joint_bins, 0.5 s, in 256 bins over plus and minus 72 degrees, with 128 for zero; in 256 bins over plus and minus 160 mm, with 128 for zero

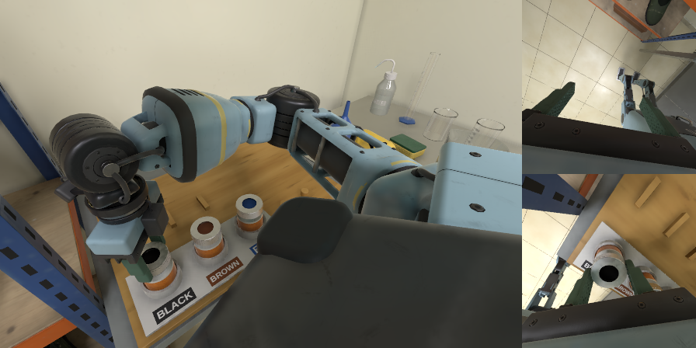R joints 107 40 -77 119 -89 100 -134, 412 -152 96, 0 0 -100, 55 -84 0, 54. L joints 44 126 13 130 -41 92 -142, 261 345 293, 0 0 -100, 0 -100 0, 110. Torso joints 442. Base. Head -56 40. Camera 141 -71 454, 43 -64 -64, -83 -55 0

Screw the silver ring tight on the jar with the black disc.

128 128 127 128 128 127 229 102 128 128 128 128 128 128 128 255 128 128 128 128 128 128
